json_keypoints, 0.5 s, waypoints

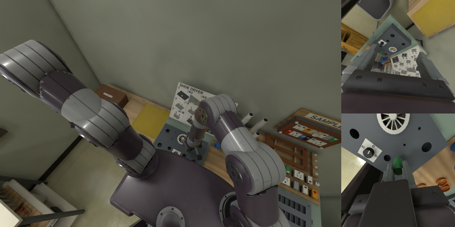R 286 40 140, 0 -1 -100, 79 -62 1, 22. L 144 437 353, 25 -37 -90, 82 57 -1, 94. Base. Camera 2 34 967, 47 24 -85, 45 -89 0
{"right": {"points": [285.4, 41.0, 259.7, 269.2, 53.4, 139.5, 302.7, 27.2, 139.8]}, "left": {"points": [114.0, 480.7, 460.4, 190.8, 469.1, 352.5, 97.3, 403.9, 353.3]}, "base": [0.0, 0.0, 0.000]}

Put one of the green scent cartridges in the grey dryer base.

{"right": {"points": [259.9, 147.4, 260.3, 251.7, 153.0, 140.3, 269.5, 143.5, 140.3]}, "left": {"points": [114.1, 480.7, 460.0, 190.8, 469.1, 352.1, 97.3, 403.8, 352.9]}}
